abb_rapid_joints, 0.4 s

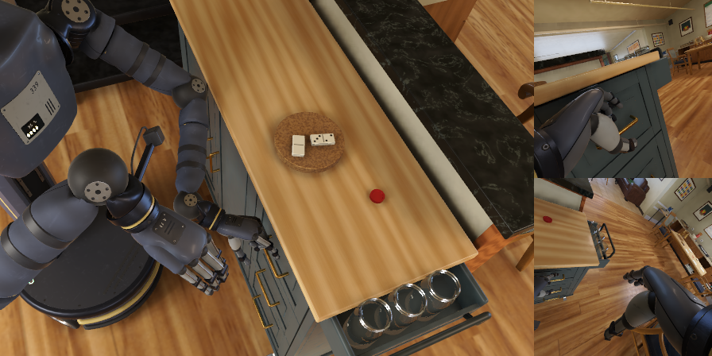R joints 102 37 -63 87 -110 100 -136, 601 -196 1177, 0 0 -100, 100 0 0, 96, tips 15 -12 123, 21 106 124, 4 106 125, -13 107 122, -28 104 102. L joints 53 16 -83 82 -22 -66 114, 668 -3 796, 63 -21 -75, -77 -29 -56, 45, tips 15 -8 124, 14 -90 125, 7 -44 74, -10 -40 66, -21 -39 59. Torso joints 628. Camera 783 -435 1897, -15 51 -85, 92 38 7
T_ROB_R: MoveAbsJ [102.4,37.2,-63.4,87.1,-110.1,99.5,-136.4], vmax, fine, tool0;
T_ROB_R: g_MoveTo 96.0;
T_ROB_R: Set_thumb [14.9,-12.0,123.1];
T_ROB_R: Set_index [21.1,105.6,124.2];
T_ROB_R: Set_middle [3.9,106.3,125.3];
T_ROB_R: Set_ring [-12.6,106.7,121.6];
T_ROB_R: Set_little [-28.2,104.3,102.2];
T_ROB_L: MoveAbsJ [52.9,15.7,-83.2,82.3,-22.2,-66.2,113.7], vmax, fine, tool0;
T_ROB_L: g_MoveTo 44.5;
T_ROB_L: Set_thumb [14.8,-7.6,124.4];
T_ROB_L: Set_index [14.4,-90.3,124.9];
T_ROB_L: Set_middle [6.6,-43.9,74.2];
T_ROB_L: Set_ring [-9.8,-40.0,65.8];
T_ROB_L: Set_little [-20.9,-39.4,59.5];
Set_torso [627.8];

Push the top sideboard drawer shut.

T_ROB_R: MoveAbsJ [102.3,37.3,-63.4,87.3,-110.2,99.5,-136.3], vmax, fine, tool0;
T_ROB_L: MoveAbsJ [51.7,7.2,-84.7,79.7,-23.7,-72.3,113.3], vmax, fine, tool0;
T_ROB_L: g_MoveTo 42.8;
T_ROB_L: Set_thumb [14.8,-7.4,124.3];
T_ROB_L: Set_index [14.6,-86.9,125.8];
T_ROB_L: Set_middle [6.6,-43.9,74.3];
T_ROB_L: Set_ring [-9.9,-39.9,65.8];
T_ROB_L: Set_little [-21.3,-39.4,58.8];
Set_torso [628.7];
